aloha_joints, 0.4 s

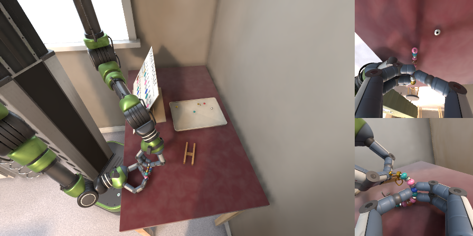R joints 10 -4 39 111 -81 -48, 438 -112 36, 95 32 -6, 30 -94 -18, 6, tips 0 -11 129, 12 12 131, -12 11 131. L joints -36 -3 89 -14 -47 -125, 430 -68 66, -4 -37 -93, 99 7 -7, 1, tips 0 9 129, 12 -6 129, -12 -10 130. Torso joints 755. Base. Camera 625 -303 732, -20 61 -77, 94 35 2
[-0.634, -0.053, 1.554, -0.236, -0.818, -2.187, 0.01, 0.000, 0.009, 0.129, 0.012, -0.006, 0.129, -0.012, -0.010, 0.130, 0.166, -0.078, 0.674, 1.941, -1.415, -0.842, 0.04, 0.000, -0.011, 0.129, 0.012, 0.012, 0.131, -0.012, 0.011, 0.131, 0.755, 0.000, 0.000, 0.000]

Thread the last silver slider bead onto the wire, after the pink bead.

[-0.682, -0.015, 1.534, -0.328, -0.911, -2.151, 0.00, 0.000, 0.006, 0.128, 0.012, -0.006, 0.129, -0.012, -0.005, 0.128, 0.166, -0.078, 0.674, 1.941, -1.415, -0.842, 0.00, 0.000, -0.007, 0.126, 0.012, 0.007, 0.129, -0.012, 0.007, 0.129, 0.755, 0.000, 0.000, 0.000]
